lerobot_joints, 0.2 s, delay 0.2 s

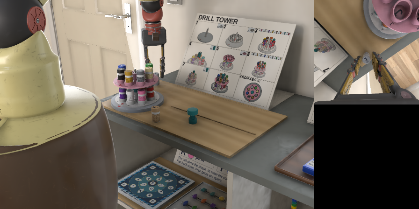R joints -24 50 25 56 0 49 -30, 711 303 58, 0 0 -100, -81 59 0, 36. Torso joints 305. Base. Camera -297 -745 550, 64 66 -40, 71 -71 -5
{"j1.pos": -24.0, "j2.pos": 50.0, "j3.pos": 24.6, "j4.pos": 56.1, "j5.pos": -0.1, "j6.pos": 49.2, "j7.pos": -29.9, "grip.pos": 27, "t1.pos": 305.0, "forward.pos": 0.0, "left.pos": 0.0, "turn_left.pos": 0.0}

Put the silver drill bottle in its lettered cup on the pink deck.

{"j1.pos": -24.0, "j2.pos": 50.2, "j3.pos": 24.4, "j4.pos": 55.9, "j5.pos": -0.1, "j6.pos": 49.5, "j7.pos": -29.8, "grip.pos": 13, "t1.pos": 305.0, "forward.pos": 0.0, "left.pos": 0.0, "turn_left.pos": 0.0}
